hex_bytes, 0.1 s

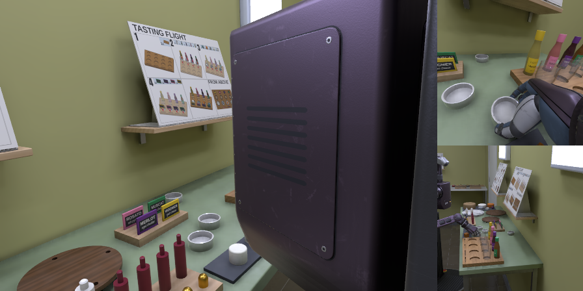R 71 308 694, -52 85 -9, -17 0 99, 34, tips 13 8 104, 13 72 105, 5 37 56, -8 34 51, -18 33 46. Base. Camera 1178, -1 18 98, 100 4 0

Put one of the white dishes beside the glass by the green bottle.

81B8007D5800800800C378008008008008008008008008008017FF7F27FD8017F2800800800
